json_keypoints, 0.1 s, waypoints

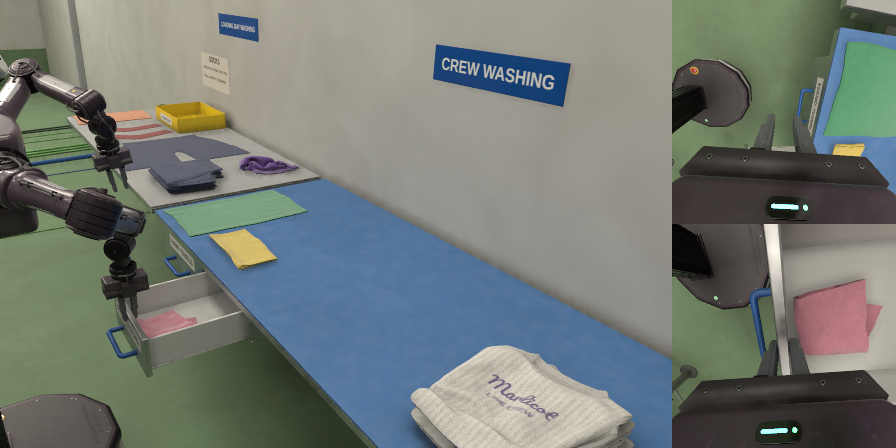R 292 -253 777, 0 0 -100, 100 -2 0, 16. L 417 193 991, 14 0 -99, 99 -2 14, 25. Base. Camera -20 -1670 1629, 53 75 -39, 82 -57 2
{"right": {"points": [292.0, -253.7, 897.4, 274.2, -252.9, 777.4, 310.1, -253.7, 777.4]}, "left": {"points": [400.0, 193.0, 1110.1, 439.2, 192.1, 994.4, 394.4, 193.2, 988.1]}, "base": [0.0, 0.0, 0.000]}

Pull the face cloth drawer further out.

{"right": {"points": [282.7, -253.9, 896.9, 266.7, -253.6, 776.9, 298.6, -254.3, 776.9]}, "left": {"points": [399.8, 193.1, 1110.3, 438.8, 191.8, 994.6, 394.0, 193.1, 988.3]}, "base": [0.6, 0.0, 0.000]}
